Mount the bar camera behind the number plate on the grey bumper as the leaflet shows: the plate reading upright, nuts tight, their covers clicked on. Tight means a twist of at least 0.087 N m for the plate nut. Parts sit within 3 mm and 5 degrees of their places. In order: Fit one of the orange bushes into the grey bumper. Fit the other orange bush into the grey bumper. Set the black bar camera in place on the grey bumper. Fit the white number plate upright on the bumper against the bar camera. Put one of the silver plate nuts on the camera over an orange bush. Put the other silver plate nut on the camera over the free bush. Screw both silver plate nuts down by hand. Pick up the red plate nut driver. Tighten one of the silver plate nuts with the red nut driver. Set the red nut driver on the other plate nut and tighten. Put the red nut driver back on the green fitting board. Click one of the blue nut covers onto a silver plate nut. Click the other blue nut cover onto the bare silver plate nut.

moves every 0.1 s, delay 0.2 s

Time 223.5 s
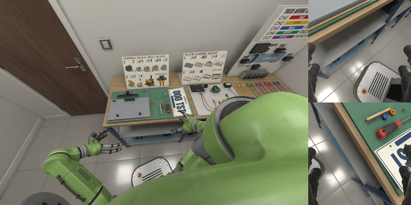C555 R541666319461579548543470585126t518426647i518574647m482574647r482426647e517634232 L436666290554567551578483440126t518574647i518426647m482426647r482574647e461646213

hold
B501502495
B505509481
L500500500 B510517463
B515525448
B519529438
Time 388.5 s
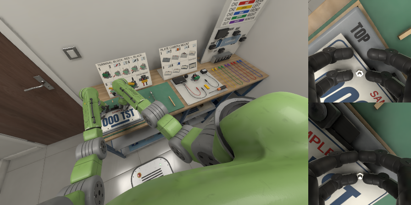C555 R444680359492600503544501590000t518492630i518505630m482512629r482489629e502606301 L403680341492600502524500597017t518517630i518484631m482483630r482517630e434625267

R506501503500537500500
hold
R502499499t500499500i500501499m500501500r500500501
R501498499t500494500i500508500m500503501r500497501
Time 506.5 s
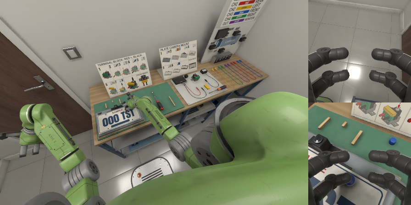C555 R447671363437562547559500581024t518479631i518520630m482520631r482480631e532626272 L346639273440571463448500585030t518523630i518477631m482477630r482523630e430628244

R497509494
R499512498
R500508500
hold
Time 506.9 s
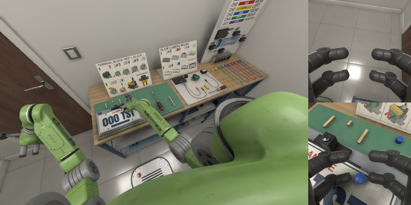C555 R445673360437561547559499581024t518479631i518520630m482520631r482480631e532626271 L346639273440571463448500585030t518523630i518477631m482477630r482523630e430628244

hold
Rt500503500i500498500m500497500r500503500
Rt500505500i500495500m500495500r500505500
R501500499t500505500m500495500
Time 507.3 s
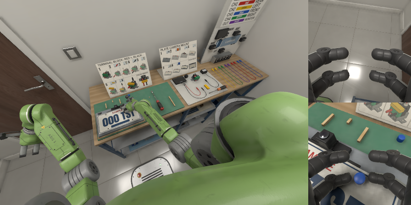C555 R445675360437561547559500581024t518480631i518520630m482520631r482480630e532627271 L346639273440571463448500585030t518523630i518477631m482477630r482523630e430628244

Rt500504500i500496500r500504500
Rt500500499i500498499m500497498r500503499
Rt500502498i500495497m500493496r500506497
Rt500504496i500491494m500489493r500511494
Rm500489494r500510494
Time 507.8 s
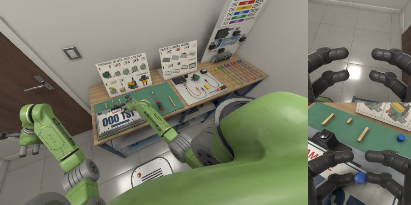C555 R445675360436561547559500581013t518485630i518515630m482516631r482484631e532627271 L346639273440571463448500585030t518523630i518477631m482477630r482523630e430628244

Ri500496498m500491495r500509495
Rt500500501i500501501m500492496r500507496
Rt500497504i500507506m500500502r500500502
hold
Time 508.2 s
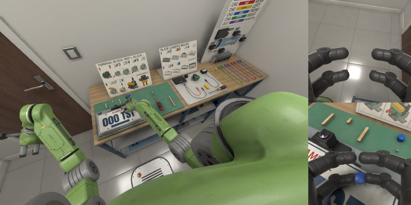C555 R445675360437561547559500581002t518489627i518507625m482514629r482486629e532627271 L346639273440571463448500585030t518523630i518477631m482477630r482523630e430628244

hold
Rm500498500r500502500
Ri500501500
R501498500r500503499
R501497500m500497499
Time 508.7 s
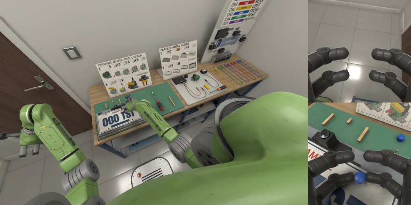C555 R445675360437561547559500581011t518486631i518513631m482516632r482484631e532627271 L346639273440571463448500585030t518523630i518477631m482477630r482523630e430628244

R500495500
R500494499
R501493499r500504499
R501494499m500497498
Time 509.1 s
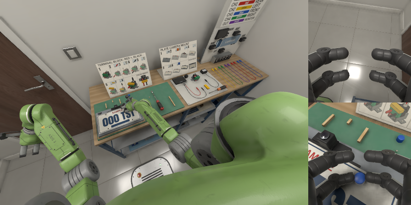C555 R445674360437561547559500581012t518486631i518514631m482515632r482485631e532626271 L346639273440571463448500585030t518523630i518477631m482477630r482523630e430628244

R501493499m500498499r500502499
R501493499m500501500r500500499
Rr500499500
Rr500498500
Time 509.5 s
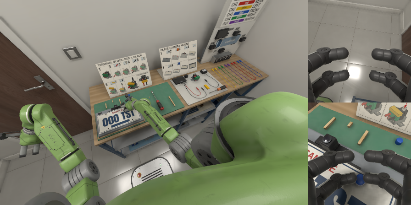C555 R445671360436561547559500581012t518486631i518514631m482512630r482488631e532626271 L346639273440571463448500585030t518523630i518477631m482477630r482523630e430628244

hold
hold
R500496506500501500500t500495500i500506500m500505500r500494500
R499495513500503500500t500492500i500508500m500508500r500492500
R497499525499505499500m500507500
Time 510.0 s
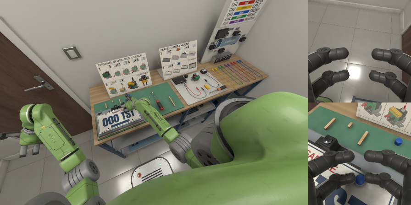C555 R445671360437561547559500581012t518486631i518514631m482514631r482486630e533625270 L346639273440571463448500585030t518523630i518477631m482477630r482523630e430628244

R496505535499507499500t500497500
R494508544499509499500
R494510547499510499500
R495508545499509499500
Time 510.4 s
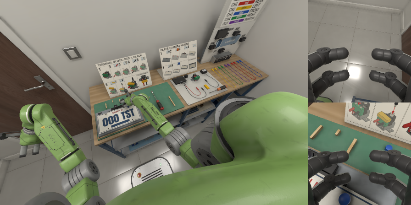C555 R443671372441562551565500576027t518478631i518521631m482521631r482479630e528625278 L346639273440571463448500585030t518523630i518477631m482477630r482523630e430628244

R496507540500508499500
R497506533500507499500
R498505527500506500500
R499504521500505500500
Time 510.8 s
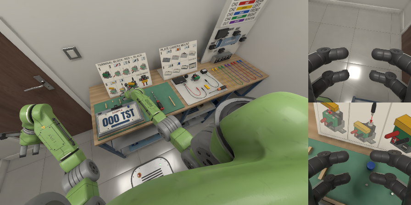C556 R441676390448564557574500567027t518479631i518522631m482522631r482478630e519622291 L346639273440571463448500585030t518523630i518477631m482477630r482523630e430628244

R499503515500504500500
R500501508
hold
R501499499
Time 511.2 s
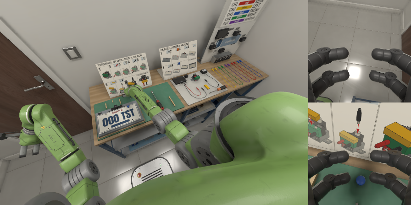C555 R440677399452564559578500563027t518479631i518522631m482522631r482478630e513619299 L346639273440571463448500585030t518523630i518477631m482477630r482523630e430628244

hold
R501500499
R501507498
R502513498
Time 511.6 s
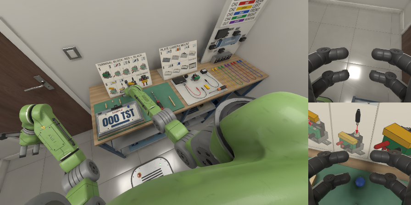C555 R440677399452564560578500562027t518479631i518522631m482522631r482478630e513619300 L346639273440571463448500585030t518523630i518477631m482477630r482523630e430628244

R502517498
R501515499
R501513499
R501509499501501500500
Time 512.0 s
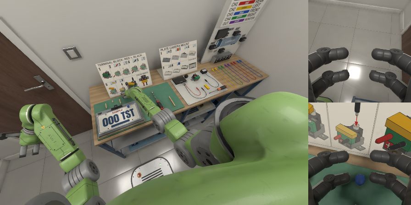C555 R440683399452564560578500562027t518479631i518522631m482522631r482478630e513620300 L346639273440571463448500585030t518523630i518477631m482477630r482523630e430628244

hold
R501501498500500500500
hold
Rt500505500i500497500m500497500r500503500
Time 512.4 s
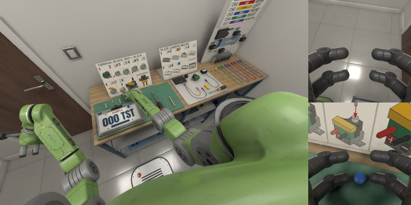C555 R440686399453564561579500562027t518479631i518522631m482522631r482478630e512621301 L346639273440571463448500585030t518523630i518477631m482477630r482523630e430628244

Rt500507500i500492500m500491500r500508500
Ri500495500m500490500r500510500
Ri500495500m500495500r500505500
Rt500502500i500495500m500499500r500501500
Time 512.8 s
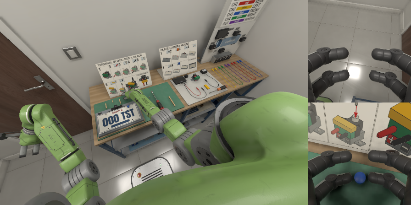C555 R440686399452564560578500562017t518484631i518517631m482518631r482483631e512621301 L346639273440571463448500585030t518523630i518477631m482477630r482523630e430628244

Rt500502500r500499500
Rt500503500
Rt500499499i500498498m500496498r500504498
Rt500501497i500495496m500492496r500508496
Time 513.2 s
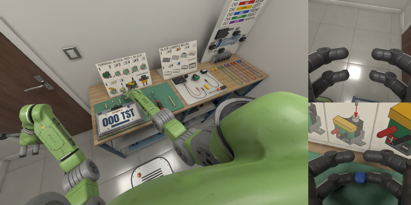C555 R440686399452564560578500562009t518487631i518512631m482516631r482484631e512621301 L346639273440571463448500585030t518523630i518477631m482477630r482523630e430628244

Rt500503496i500492495m500488494r500512494
hold
Ri500496498
Rt500501500
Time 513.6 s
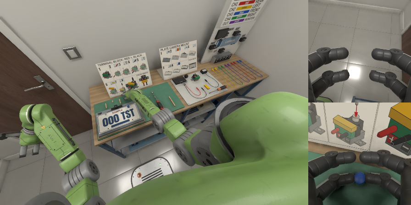C555 R440686398452564560578500562001t518489628i518506627m482514630r482486630e512621301 L346639273440571463448500585030t518523630i518477631m482477630r482523630e430628244

hold
Rm500490495
Rt500500501i500501500m500491495r500510495
Rt500499501i500501501m500492496r500509496
Ri500501501
Rt500499500i500501501m500493497r500508496
Rt500499500i500501501r500508497
hold
Ri500501500
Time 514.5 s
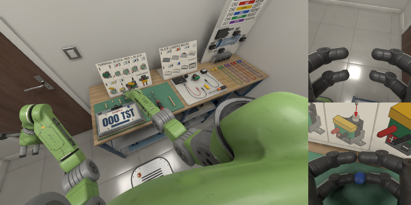C555 R440686398452564560578500562001t518489628i518506627m482514630r482486630e512621301 L346639273440571463448500585030t518523630i518477631m482477630r482523630e430628244

Rr500508496
hold
Ri500499500m500492496r500509496
Rt500501500
R501498500i500499500m500491496
R501495500
R501489499m500492496
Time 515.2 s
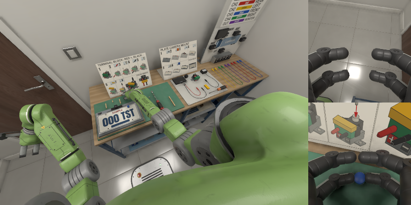C555 R440686398452564560578500562001t518489628i518506627m482514630r482486630e512621301 L346639273440571463448500585030t518523630i518477631m482477630r482523630e430628244

R501480498t500499500
R500470497i500501500r500508496
R496464491500499500500
R490462480500497500500m500493496
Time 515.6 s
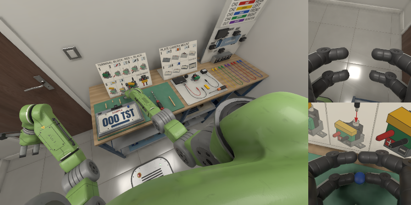C556 R440682398452564560578500562000t518490628i518506627m482514630r482485630e513620300 L346639273440571463448500585030t518523630i518477631m482477630r482523630e430628243

R484466469500495500500m500492496
R479475460500494500500t500501500i500499500r500509496
R476486454499494500500
R475494452499494500500i500499499m500491496r500510495
